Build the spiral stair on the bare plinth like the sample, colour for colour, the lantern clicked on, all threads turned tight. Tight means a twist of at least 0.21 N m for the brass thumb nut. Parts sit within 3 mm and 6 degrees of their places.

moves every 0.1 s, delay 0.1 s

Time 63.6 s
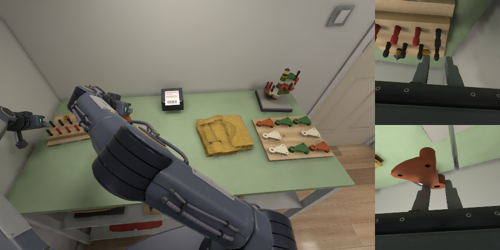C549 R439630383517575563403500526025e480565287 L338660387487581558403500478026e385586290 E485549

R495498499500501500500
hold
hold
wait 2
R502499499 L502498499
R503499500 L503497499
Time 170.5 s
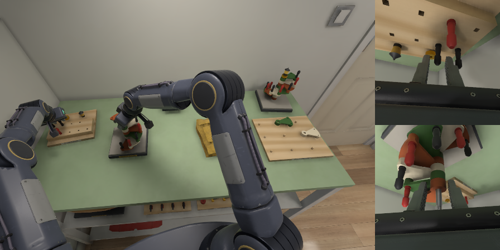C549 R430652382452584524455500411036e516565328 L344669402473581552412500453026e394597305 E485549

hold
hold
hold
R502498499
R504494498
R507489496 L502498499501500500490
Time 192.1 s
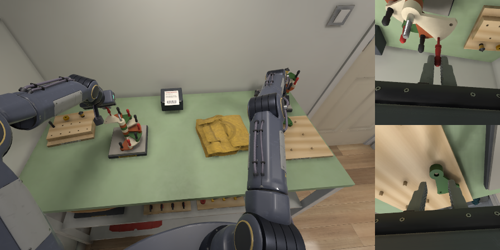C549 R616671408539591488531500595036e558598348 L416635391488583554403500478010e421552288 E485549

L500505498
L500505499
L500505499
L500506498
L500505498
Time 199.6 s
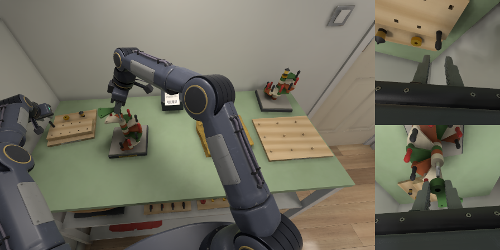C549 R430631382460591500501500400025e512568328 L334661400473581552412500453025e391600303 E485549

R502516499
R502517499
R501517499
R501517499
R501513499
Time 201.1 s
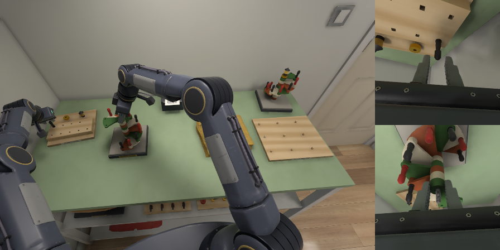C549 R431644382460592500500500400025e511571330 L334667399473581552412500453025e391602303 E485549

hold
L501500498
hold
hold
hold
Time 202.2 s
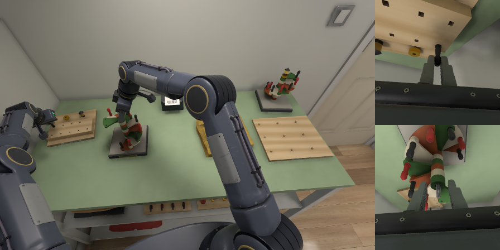C549 R433639382460592500500500400036e513569329 L334668399473581552412501453010e391603303 E485549

R549481492499512496514 L504468498
R561489489499517494500 L518463495
R563495488499519494500 L536466491
R566497488499521493500 L551469488e516441483
R566498488498521493500 L558474486
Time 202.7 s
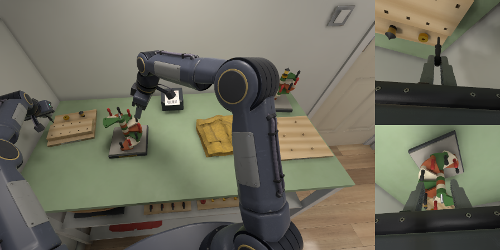C549 R457630378467594507478500402050e529553320 L341653398473581553412501453010e393587299 E485549

R564498487497520493500 L561477486
R566498487497520493500 L562477486
R566497486496520494500 L563477485
R565497486496520494500 L562477485
R565498486495520494500 L561477485
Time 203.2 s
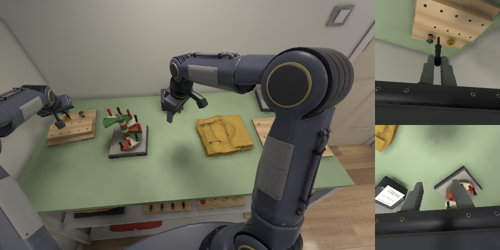C549 R490630372482597512444500417050e544542306 L371641391473580553412501453010e408561291 E485549

R565498486495521494500 L561476486
R564497486495521495500 L559477486
R564497485495520495500 L558478487
R563497485494520496500 L552481488
R559498486494519496500 L542485490
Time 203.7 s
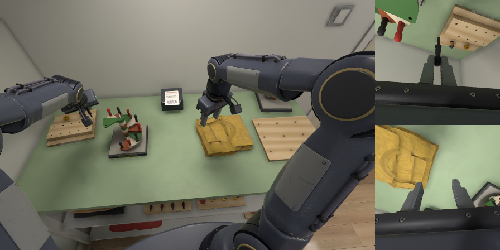C549 R523629365494599508418500443050e556539294 L402629384473581552412501453010e425547283 E485549

R550498488495516497500 L526496493
R539498490496512498500 L512505496
R526498493497509499500 L503506498
R516498495498506499500 L501502499
R508499497
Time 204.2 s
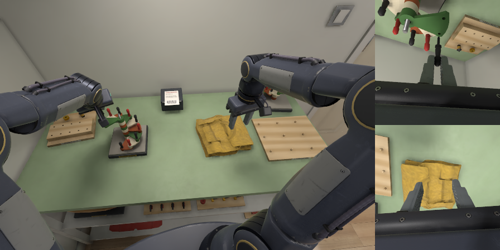C549 R546628360499600501406499466050e562538288 L414628381473581552412500453010e431544281 E485549

hold
hold
hold
hold
L499499499
R498499498 L498500499
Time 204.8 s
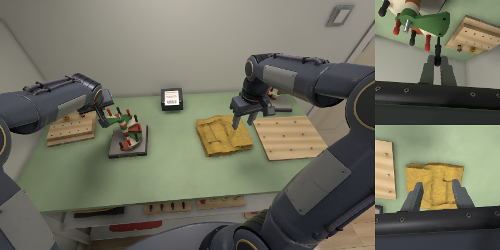C549 R549628359500600500405500468050e562538288 L414628381473581552412500453010e431544281 E485549

hold
hold
hold
hold
L498500500498500499500
L497501501496500498500
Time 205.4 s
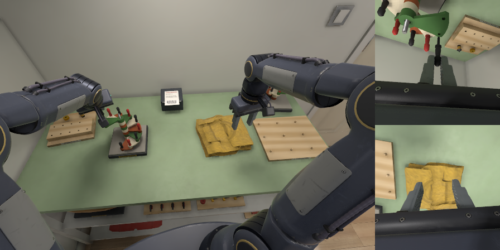C549 R548628359500600500405500468050e562538288 L414628381473581552412500453010e431545281 E485549

L498502501497500498500
L500502500
L500503499
L500505498
L500506498
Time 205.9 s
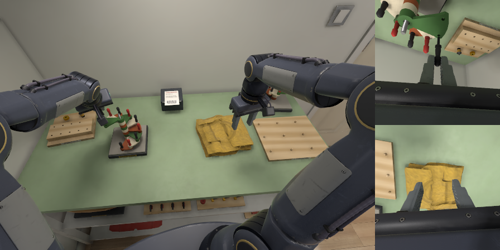C549 R548628359500600500405500468050e562538288 L413629382475583549412501453010e429546283 E485549

L500505499
L500505499
L500505498
L500506498
L500505499
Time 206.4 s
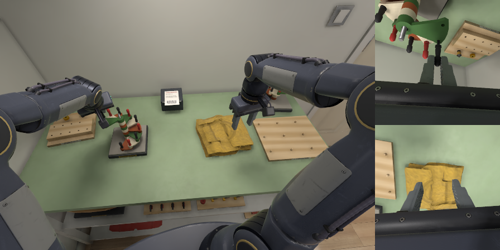C549 R548628359500600500405500468050e562538288 L413633382475583549412501453010e429546284 E485549

L500505499
L500504499
L500504499
hold
hold
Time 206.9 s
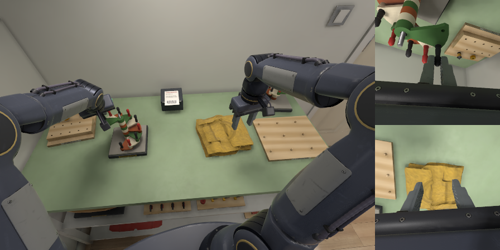C549 R548628359500600500405500468050e562538288 L413635382475583549412501453010e430547285 E485549

hold
L500500499500500500516
hold
hold
hold
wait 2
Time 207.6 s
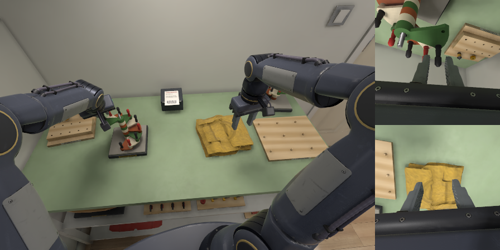C549 R548628359500600500405500468050e562538288 L414636382475583549412501453026e430547285 E485549

L500496498
L502492495
L501486492
L495480490498500500500
L480480495496499499500
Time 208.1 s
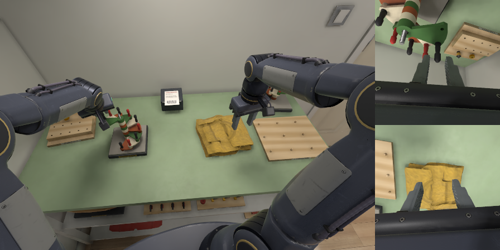C549 R548628359500600500405500468050e562538288 L414632380474583549412500453026e430546283 E485549

L460486503494499497500
L446495510492499495514
L439499513492499495500
L440505513492499496500
L441513512492499496500
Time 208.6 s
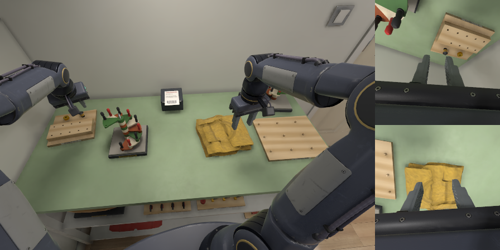C549 R548628359500600500405500468050e563538288 L390627384479590538412500452026e418551286 E485549

L448527510493499496500
L457540509495499497500
L468545507496499498500
L477540505498499498500
L483531502499499499500
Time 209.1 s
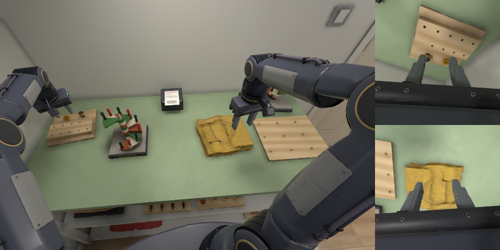C549 R548628359500600500405500468050e563538288 L368645389484595527413500450040e406571300 E485549

L489520501499500500500
L495510501
L498503500500500500500
hold
hold
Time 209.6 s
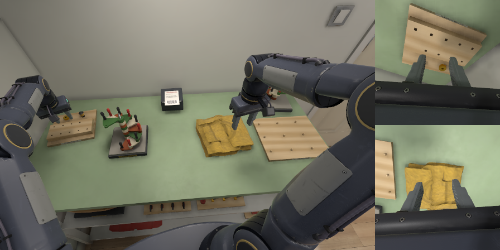C549 R548628359500600500405500468050e563538288 L364653390485596526413500450040e403580304 E485549

hold
hold
hold
L501499499
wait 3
E507500
E528500
E560500
E596500
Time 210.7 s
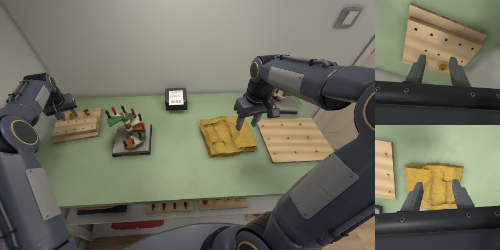C549 R555628356500600500404500473050e565538284 L372653396487595526411500455040e407580309 E488549

E625500
E643500
E645500
L500499499 E634500
E611500
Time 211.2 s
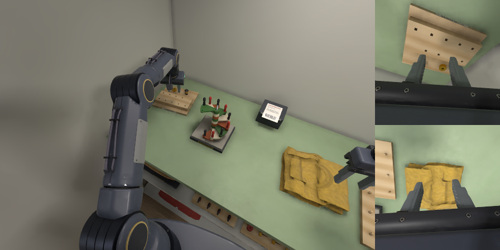C549 R618628297500600500407500537050e583538233 L498653440506595529402500518040e472580349 E525549

E578500
hold
hold
hold
hold
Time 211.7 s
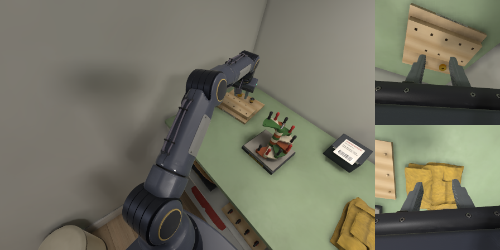C549 R632628254500600500425500566050e578538206 L567653429515596526413500550040e512580352 E545549

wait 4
L498499499 B500500499
L497499499 B500501498
L496499500500499500500 B499502497
L496499500 B499503496
L494499500500499500500 B499503494
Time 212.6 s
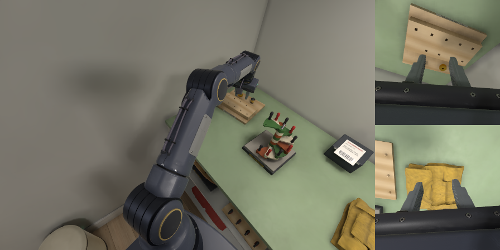C549 R632628253500600500425500566050e578538205 L567653428515596526413500550040e512580352 E545549

L494499500500499500500 B499503493
L493499501500498500500 B499504492
L492499501500498500500 B499504491
L490499501500498500500 B499505490
L489499501500498500500 B498505490
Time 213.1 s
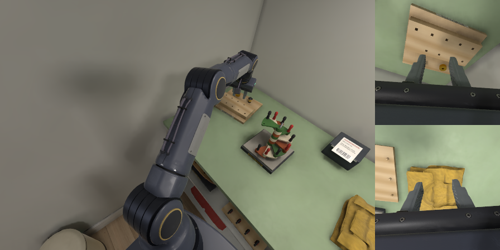C549 R633628253500600500425500566050e578538205 L564652429514596526412500548040e511578352 E545549

L489499501500497500500 B498506488
L487499501500497500500 B498507487
L488499501500497500500 B498508486
L486499502500497500500 B498508485
L486500500500497500500 B498508484
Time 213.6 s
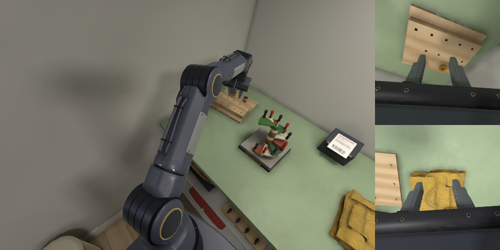C549 R633628253500600500425500566050e578538205 L558652430513596526410500543040e508576352 E545549

L486499500501497500500 B498508484
L485499501500497500500 B497508483
L483499501500496500500 B497509481
L482499500500496500500 B497510481
L482498500500496500500 B497510481
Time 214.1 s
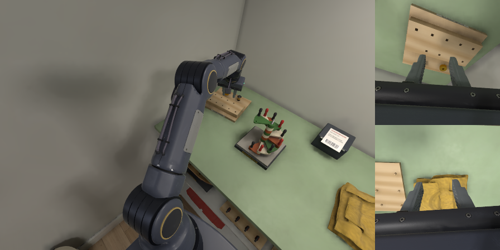C549 R633628253500600500425500566050e578538205 L551653431511596527408500538040e504573351 E545549

L481500500500496500500 B497510480
L481499500500496500500 B497511478
L481499499500496500500 B497512477
L480499499500495500500 B497512477
L479499499500495500500 B497512477
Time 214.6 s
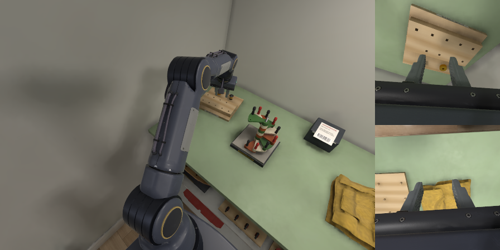C549 R633628253500600500425500566050e578538205 L542653431509596528405500531040e500570350 E545549

L478499498500495500500e487494499 B497512476
L478499498500495500500 B496512476
L478499498500495500500 B496512476
L479499497500495500500 B496513475
L478499496500495500500 B497513475
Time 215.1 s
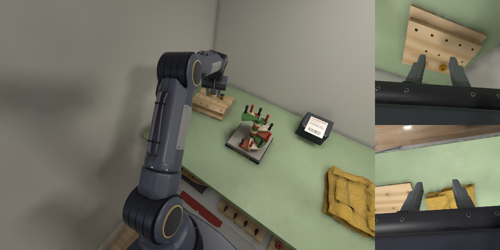C549 R633628253500600500425500566050e578538205 L531653431507596529403500522040e494566349 E545549

L478499497500495500500 B497513474
L477499496500495500500 B497513474
L478499495500495500500 B496513474
L477499495500495500500 B496513474
L477499495500495500500 B496513474
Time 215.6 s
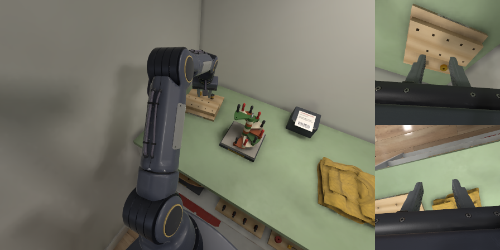C549 R633628253500600500425500566050e578538205 L519653429504596529401500514040e489562347 E545549

L477499494500495500500 B496514473
L477500494500495500500 B496513474
L478499493500495500500 B497513474
R500500499 L478499493500495500500 B497513474
L478499493500495500500 B497514474
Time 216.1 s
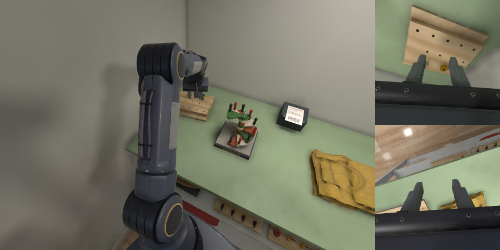C549 R633628253500600500425500566050e578538206 L508653427502596529400500505040e485559344 E545549

L478500492500494500500 B496513474
L478499491500494500500 B496513474
L479499491500495500500 B496513474
L479498492500495500500 B496513474
L480500492500495500500 B497513475
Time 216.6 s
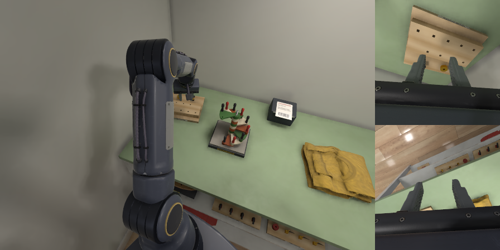C549 R633628253500600500425500566050e578538206 L497652423499596530400500495040e480555341 E545549

L481499491500495500500 B497512476
L481499490500496500500 B497512476
L481499490500496500500 B496512477
L482498490500495500500 B497512478
L483499490500495500500 B497511478
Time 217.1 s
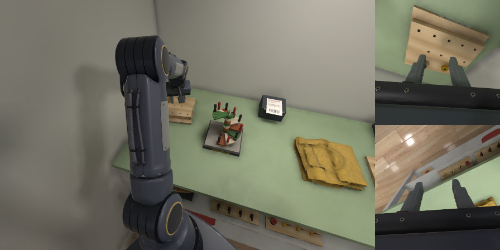C549 R633628253500600500425500566050e578538206 L487652419496596529401500487040e476552338 E545549

L484499491500496501500 B497510479
L484500490500496501500 B497511479
L484499490500496500500 B497511479
L485499491500496499500 B497510480
L486499491500496500500 B497509482
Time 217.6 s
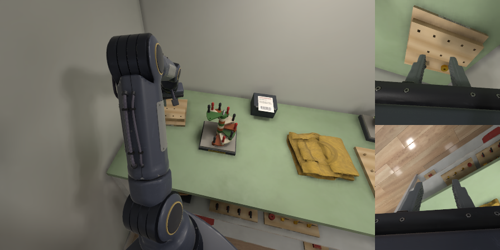C549 R633628253500600500425500566050e579538206 L478652414494595529402500479040e474550335 E545549

L487499490500496500500 B497509482
L487499491500497500500 B498509483
L488500492500497500500 B498508484
L489499493500497500500 B498508485
L490499492500497500500 B498507485
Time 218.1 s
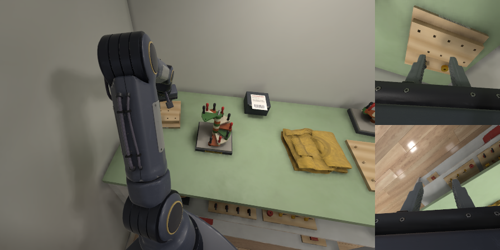C549 R633628253500600500425500566050e579538206 L472653410492596528404500473040e472548332 E545549

L490499492 B498507486
L491499493500498500500 B498506488
L492499493500498500500 B498506489
L492499493500497500500 B499505490
L494499494 B499505491
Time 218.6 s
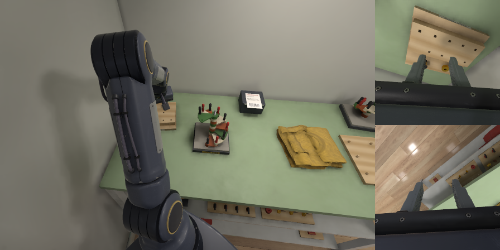C549 R633628253500600500425500566050e579538206 L467653407491596528405500469040e470547330 E545549

L495499495500498500500 B499504492
L495500496 B499503493
L495499496 B499503494
L496499496500499500500 B499502495
L497499497 B499502496
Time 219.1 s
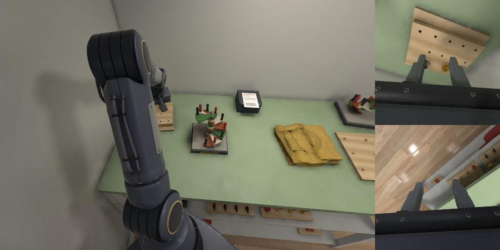C549 R633628253500600500425500566050e579538206 L464653405490596528406500466040e469546328 E545549

hold
L499499499 B500501499
hold
hold
hold
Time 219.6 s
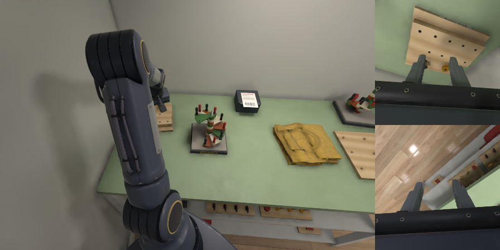C549 R633628253500600500425500566050e579538206 L464653404490596527406500465040e469546328 E545549

L497501502499497500500
L494505507498493499500
L488510514496487498500
L482515521495481497500
L476520529493474495500
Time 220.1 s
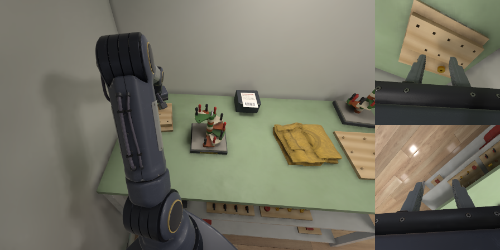C549 R633628253500600500425500566050e579538206 L460656409488597522412500453040e470549333 E545549

L472524535492469494500
L471525539493466492500
L472525539494466492500
L476521534496471492500
L481517528497476493500
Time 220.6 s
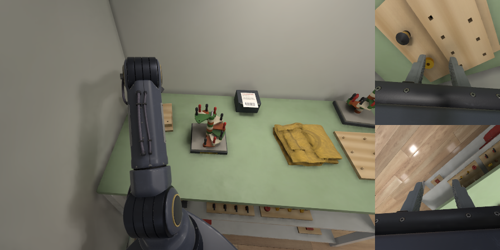C549 R633628253500600500425500566050e579538205 L447668427494600503451499413040e470573355 E545549

L487509520499484495500
L492505512500490497500
L496501505
L499499501
hold
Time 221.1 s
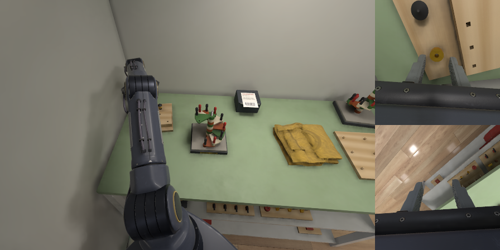C549 R633628253500600500425500566050e579538205 L442673434500600500470500405040e464591363 E545549

hold
L500502500
L500506500
L500511499
L500515499
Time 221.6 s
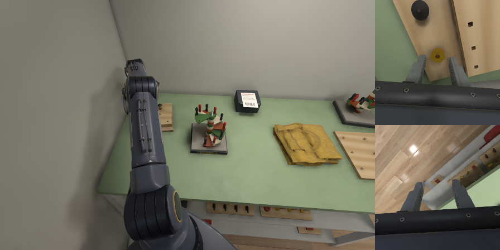C549 R633628253500600500425500566050e579538205 L442675435500600500470500405040e464592363 E545549

L500514498
L500509499500500500481
hold
L501500499
hold
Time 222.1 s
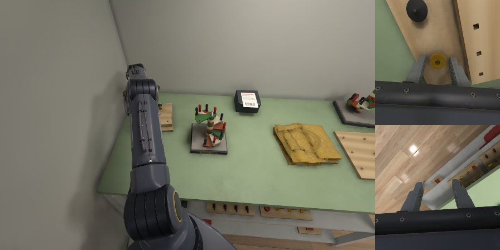C549 R633628253500600500425500566050e579538205 L442680435500600500470500405040e464596364 E545549

hold
hold
L500499499500500500494
hold
L500498499
L500493499
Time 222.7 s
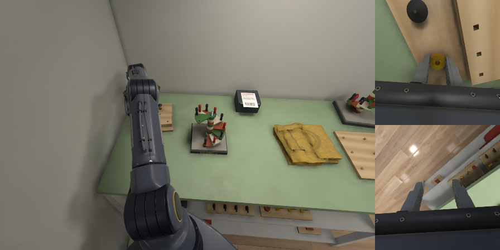C549 R633628253500600500425500566050e579538205 L442680435500600500470500405025e464596364 E545549

L500487498
L504475498500499500500
L509465497500498500500
L520456497500496500500
L530450495500495500500
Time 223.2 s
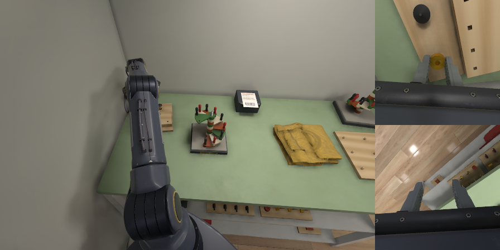C549 R633628253500600500425500566050e579538205 L443672435500600500471500404025e465590363 E545549

L535447494500494500500
L536444493500494500500
L535446494500493500500
L537447493500493500500
L541452489500493500500
